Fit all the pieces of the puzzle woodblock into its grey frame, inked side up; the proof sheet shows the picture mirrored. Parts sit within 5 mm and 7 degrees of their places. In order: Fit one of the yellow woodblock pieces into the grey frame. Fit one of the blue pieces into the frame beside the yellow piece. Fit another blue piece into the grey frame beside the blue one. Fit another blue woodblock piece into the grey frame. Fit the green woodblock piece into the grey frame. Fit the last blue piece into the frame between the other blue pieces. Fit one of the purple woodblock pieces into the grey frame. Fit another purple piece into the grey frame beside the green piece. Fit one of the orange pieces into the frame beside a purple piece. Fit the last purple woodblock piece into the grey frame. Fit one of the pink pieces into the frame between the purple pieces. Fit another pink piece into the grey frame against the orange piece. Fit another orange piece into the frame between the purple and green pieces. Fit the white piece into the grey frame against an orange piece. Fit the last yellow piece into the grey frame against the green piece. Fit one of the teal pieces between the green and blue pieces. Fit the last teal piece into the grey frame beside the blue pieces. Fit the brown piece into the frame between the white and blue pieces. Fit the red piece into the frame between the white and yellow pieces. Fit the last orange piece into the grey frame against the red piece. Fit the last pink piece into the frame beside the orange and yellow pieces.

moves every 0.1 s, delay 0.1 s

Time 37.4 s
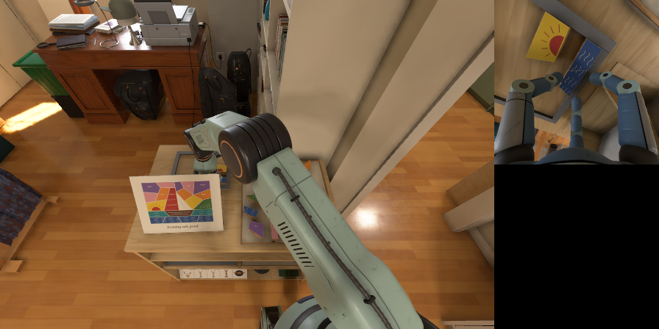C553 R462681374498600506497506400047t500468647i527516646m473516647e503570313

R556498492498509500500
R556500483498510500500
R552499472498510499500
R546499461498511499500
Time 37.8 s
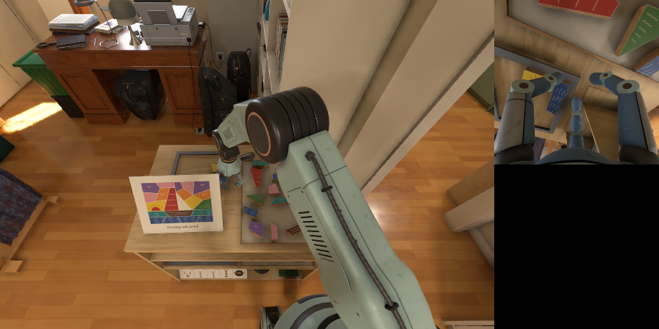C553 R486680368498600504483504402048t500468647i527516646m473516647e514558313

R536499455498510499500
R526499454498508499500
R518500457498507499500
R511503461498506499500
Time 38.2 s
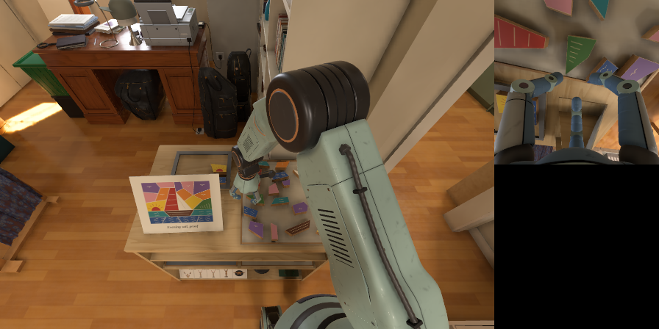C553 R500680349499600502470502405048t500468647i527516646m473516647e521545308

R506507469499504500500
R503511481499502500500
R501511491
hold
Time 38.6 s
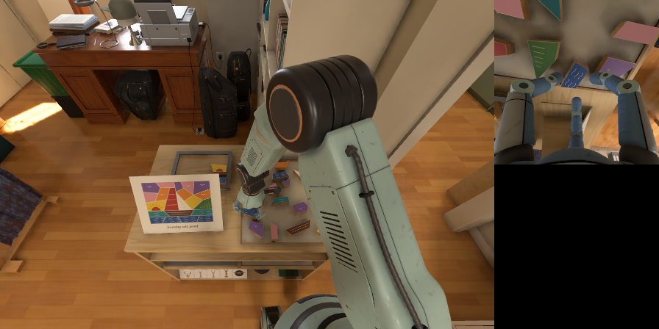C553 R503684338499600501464501407048t500468647i527516646m473516647e521542306

R500502499
R500500500500501500500
hold
hold
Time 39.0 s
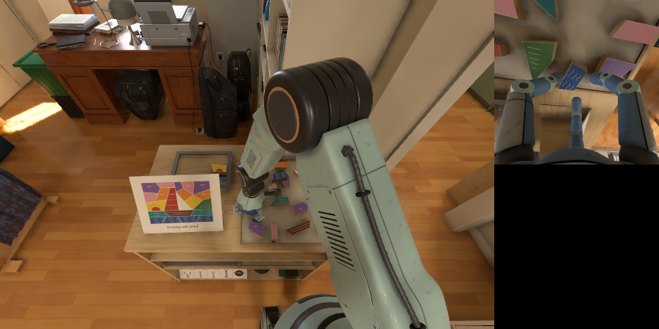C553 R503685337500600501464501407048t500468647i527516646m473516647e520543306

R499504501
R498509501
R499512501
R500511501
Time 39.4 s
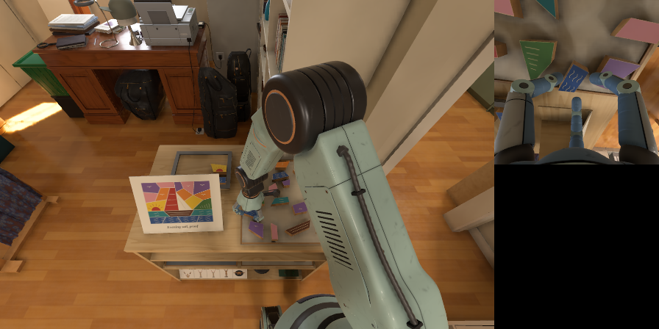C553 R502687337500600501464501407048t500468647i527516646m473516647e520545307

R500509501
R500507500
hold
R500501500
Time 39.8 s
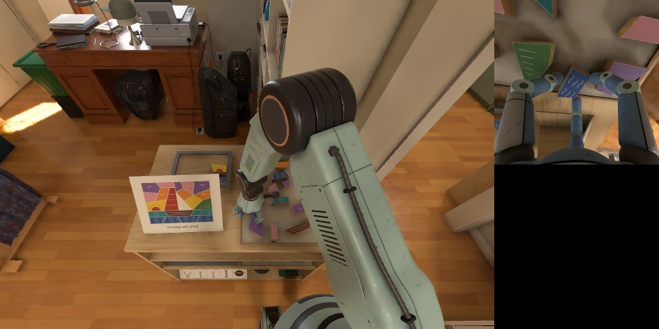C553 R502691338500600501464501407048t500468647i527516646m473516647e519548309

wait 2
Rt500506499i496498500m504497500
hold
Rt500506500i496497500m505497500
Rt500501500i496497500m501500500
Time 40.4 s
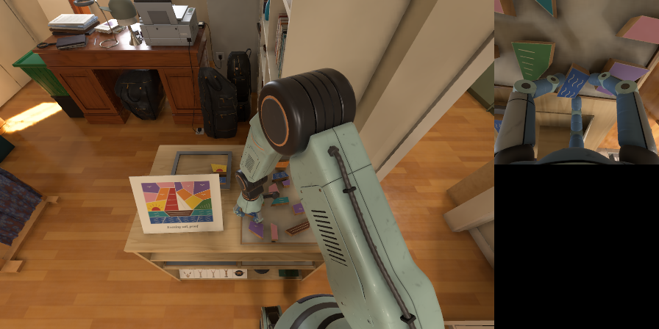C553 R502691338500600501464501407041t500472647i524515646m475514647e519548309

Rt500501499i499499499m502499499
Rt500505498i495497498m507496497
Rt500508497i494496497m509494496
hold
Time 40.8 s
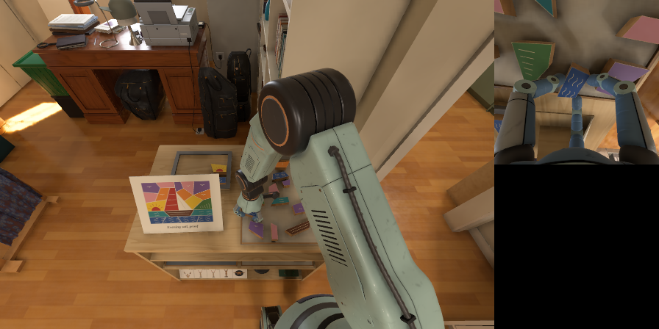C553 R502691338500600501464501407038t500472646i521513646m477514646e519548309

R500495500m506493498
R500486500t500508498i498497500m504492498
R501478503500505500500i499498500
R503476507500515500500t500507498m504491498
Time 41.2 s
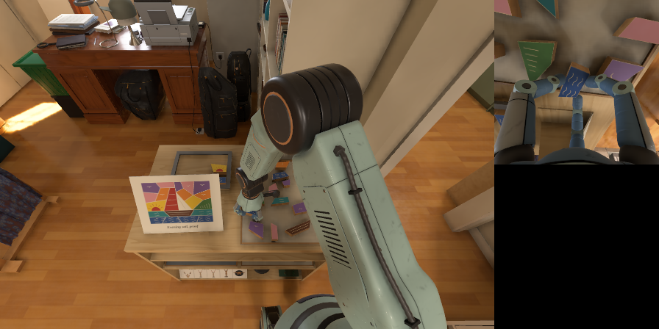C553 R502687338500600501463501407035t500472647i519512645m479514646e519546308

R505480512499525500500
R506487517499533500500
R507493520499539499500
R508497521499541499500
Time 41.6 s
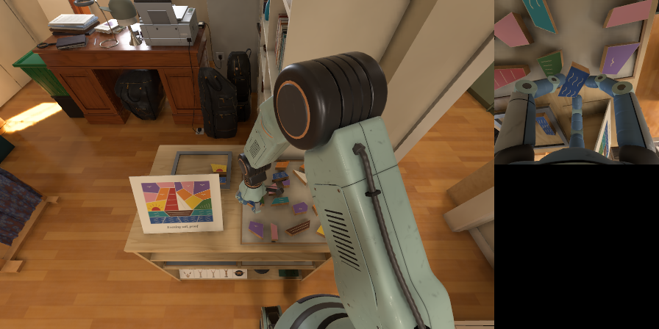C553 R505679344499600500429500430035t500472647i519512645m478513646e523541306

R508500521500540500500i500497499m504491497
R508501520500540500500
R508500520500541499500
R508500521500540499500t500508497i501497500
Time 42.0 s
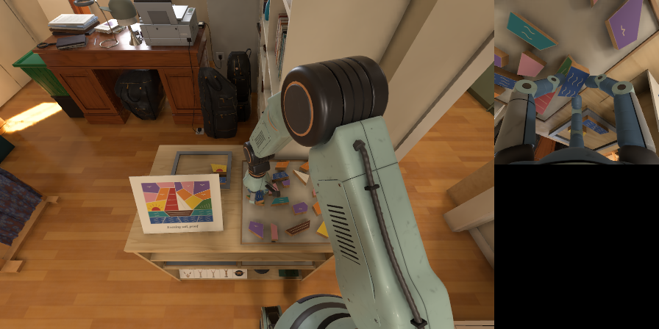C553 R508679353499600500401499484035t500472647i519512645m478513646e526544309

R507500521500540499500
R508500520499540499500
R508500520500541499500
R507501520500540499500
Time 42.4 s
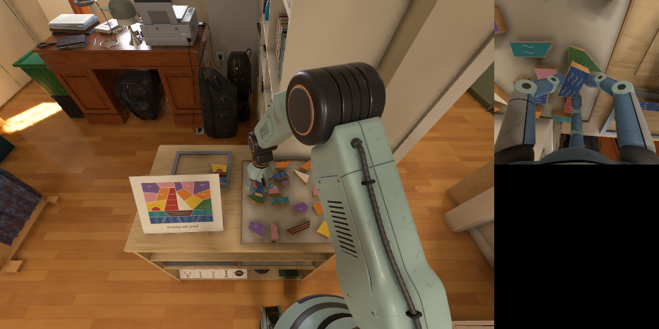C553 R512679362500600499410501544035t500472647i519512645m478513646e529547312

R508500520500540499500
R508500520500540499500
R507500519500538499500i502497500m504493497
R507500518500534499500
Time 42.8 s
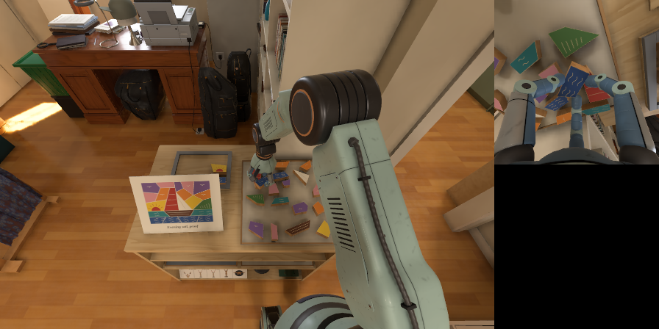C553 R515679370500600498452502587035t500472647i519512645m478513646e531552316

R506500515500530499500
R504501513500526500500t500510497
R504503510500520500500i496497499m504497499
R503507507500513499500i494496498m504498499
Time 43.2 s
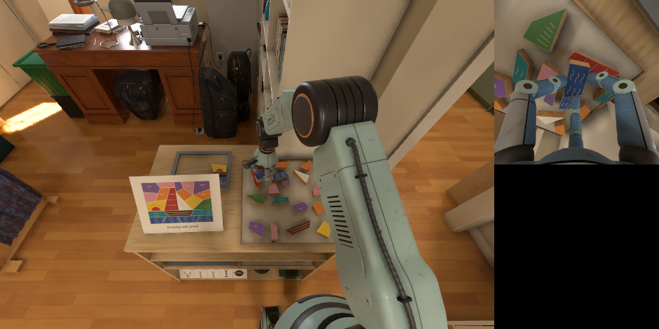C553 R518679377499600497493503600033t500476646i524511646m479509645e533555319

R501506504501508499500
R500503501i493495497m504498499
hold
hold
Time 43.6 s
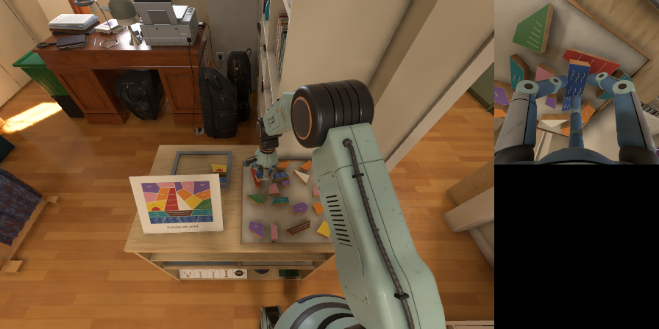C553 R518681378500600498503502600032t500476646i522512646m480510645e533558320

hold
hold
R500500500499500500500 B500503500
B500507500
B500510500
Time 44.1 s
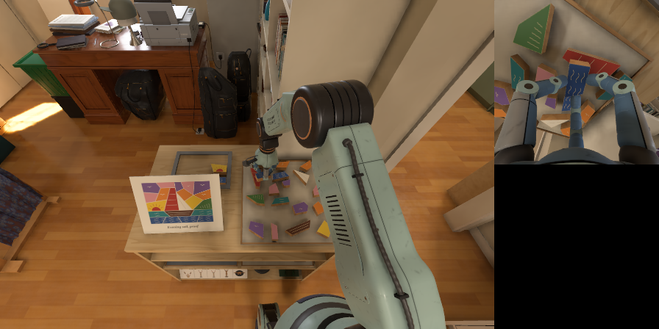C553 R518681378500600497503503600032t500476646i522512646m480510645e533558320

B500514500
B500517500
B500520500
Rt500505498i494494497m503499499 B500523500
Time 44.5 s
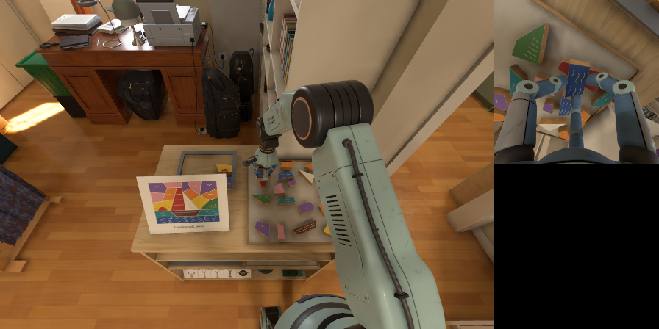C553 R518681378500600497503503600032t500476646i522512646m480510645e534558320

B500526500
B500528500
B500530501
B500532501
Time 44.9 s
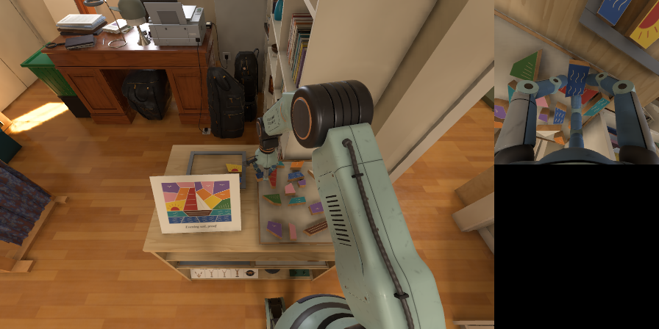C553 R518681378500600497503503600032t500476646i522512646m480510645e534558320

B500534500
B500536500
B500537500
B500538500
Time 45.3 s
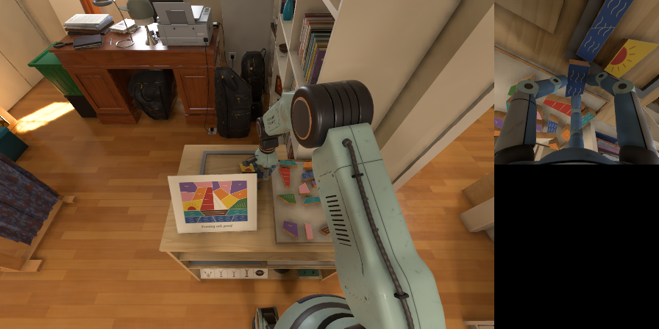C553 R518681378500600497503503600032t500476646i522512646m480511645e535558320

B500539500
Ri493495497 B500539501
B500539501
B500539500
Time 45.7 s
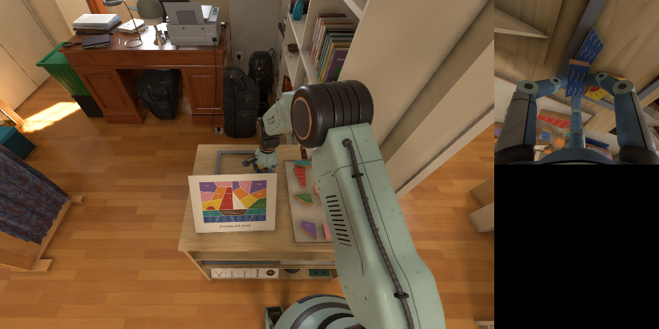C553 R518681378500600497503503600032t500476646i522512646m480511645e535558320

B500537500
B500537500
B500535500
B500534500
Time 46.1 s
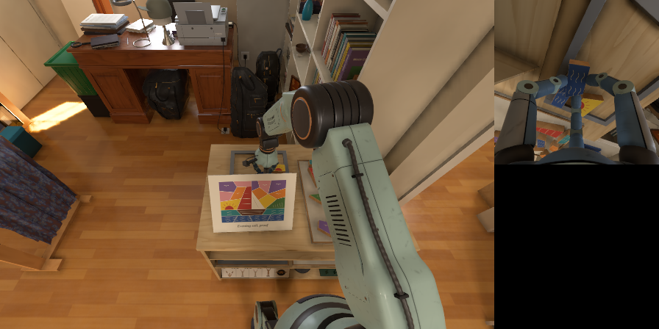C553 R518681378500600497503503600032t500476646i522512646m480511645e535558320

Ri493495497m503500500 B500533500
B500530500
B500528500
B500525501
